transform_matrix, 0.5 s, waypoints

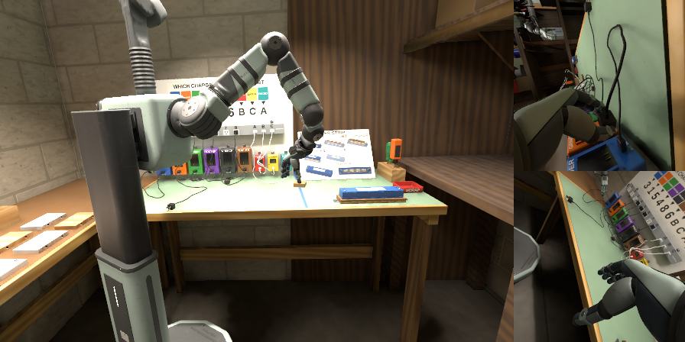R 332 -377 176, 0 0 -100, 43 90 0, 76, tips 13 -5 104, 18 83 105, 3 84 105, -10 84 102. L 375 519 103, 69 7 -72, -10 100 0, 21, tips 12 -20 105, 21 -53 106, 6 -54 105, -9 -35 48. Base. Camera -496 -771 447, 81 53 -25, 54 -84 -5
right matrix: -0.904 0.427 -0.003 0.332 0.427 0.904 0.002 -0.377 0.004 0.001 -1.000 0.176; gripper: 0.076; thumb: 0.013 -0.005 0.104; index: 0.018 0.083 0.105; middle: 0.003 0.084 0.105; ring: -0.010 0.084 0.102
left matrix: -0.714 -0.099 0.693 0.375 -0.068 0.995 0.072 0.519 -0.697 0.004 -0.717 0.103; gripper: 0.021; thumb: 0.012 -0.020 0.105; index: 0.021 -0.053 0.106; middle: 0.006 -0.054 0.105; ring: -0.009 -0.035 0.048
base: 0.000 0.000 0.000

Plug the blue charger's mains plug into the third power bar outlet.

right matrix: -0.904 0.427 -0.002 0.332 0.427 0.904 0.003 -0.378 0.003 0.002 -1.000 0.176
left matrix: -0.712 -0.196 0.675 0.423 -0.144 0.981 0.134 0.448 -0.688 -0.002 -0.726 0.180; gripper: 0.005; thumb: 0.013 -0.030 0.103; index: 0.020 -0.048 0.105; middle: 0.005 -0.048 0.103
base: 0.000 0.000 0.001
